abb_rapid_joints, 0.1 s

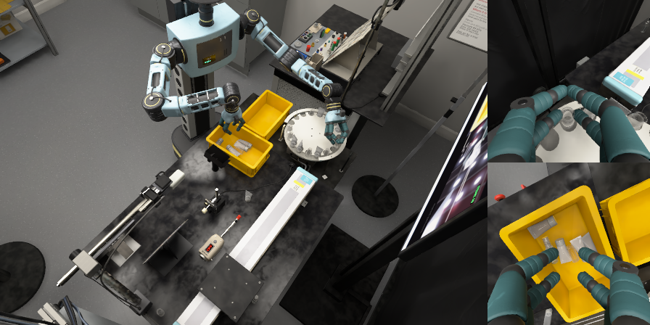R joints 84 43 -75 107 90 -100 -19, 451 -138 948, 1 4 -100, 12 99 4, 24, tips 19 -20 131, 19 20 131, -19 20 131, -19 -20 131. L joints 65 18 -30 48 54 -51 67, 788 192 971, 75 -37 -55, -46 -89 -3, 0, tips 19 4 131, 19 -9 131, -19 -16 131, -19 13 131. Torso joints 635. Base. Camera 1170 -691 2110, -40 35 -85, 60 80 5
T_ROB_R: MoveAbsJ [84.4,42.6,-75.2,107.3,89.7,-99.6,-18.7], vmax, fine, tool0;
T_ROB_R: g_MoveTo 24.1;
T_ROB_R: Set_thumb [18.6,-20.2,130.9];
T_ROB_R: Set_index [18.6,20.1,131.2];
T_ROB_R: Set_middle [-18.6,19.9,130.7];
T_ROB_R: Set_ring [-18.6,-19.8,130.7];
T_ROB_L: MoveAbsJ [64.9,17.6,-29.8,48.3,54.1,-51.3,66.7], vmax, fine, tool0;
T_ROB_L: g_MoveTo 0.0;
T_ROB_L: Set_thumb [18.6,4.4,130.9];
T_ROB_L: Set_index [18.6,-8.7,130.7];
T_ROB_L: Set_middle [-18.6,-16.1,131.0];
T_ROB_L: Set_ring [-18.6,13.4,131.2];
Set_torso [635.1];
Set_base [0.0,0.0,0.0];

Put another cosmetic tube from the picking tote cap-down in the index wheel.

T_ROB_R: MoveAbsJ [90.4,37.0,-86.9,107.8,85.1,-106.3,-25.6], vmax, fine, tool0;
T_ROB_R: g_MoveTo 23.7;
T_ROB_R: Set_index [18.6,19.9,131.7];
T_ROB_R: Set_middle [-18.6,20.0,130.7];
T_ROB_R: Set_ring [-18.6,-20.0,130.7];
T_ROB_L: MoveAbsJ [64.9,17.5,-29.8,48.4,53.9,-51.3,66.8], vmax, fine, tool0;
T_ROB_L: Set_thumb [18.6,2.2,129.9];
T_ROB_L: Set_index [18.6,-5.5,129.5];
T_ROB_L: Set_middle [-18.6,-10.8,129.2];
T_ROB_L: Set_ring [-18.6,8.0,129.6];
